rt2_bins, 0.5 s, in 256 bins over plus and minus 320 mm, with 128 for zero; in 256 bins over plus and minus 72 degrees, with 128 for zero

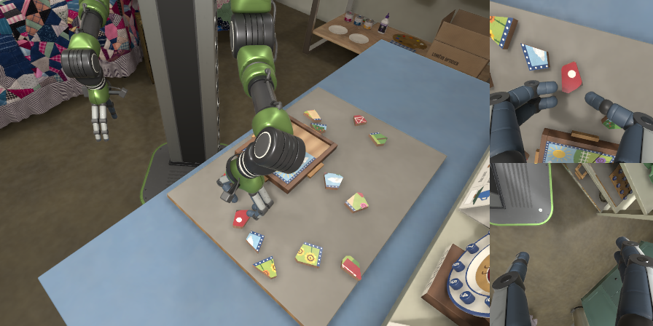R 238 -196 794, 24 4 -97, 96 12 24, 126, tips 0 -75 146, 12 74 147, -12 74 147. L 563 256 860, 9 2 -100, -55 -83 -6, 36, tips 0 27 130, 12 -26 131, -12 -26 131. Base. Camera 969 247 1496, -65 1 -76, -4 100 5

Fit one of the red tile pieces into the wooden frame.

0 128 128 128 128 128 128 0 128 128 128 128 128 128 128 128 128 129 128 127 127 133 132 181 128 128 128 128 128 128 128 128 128 128 128 128
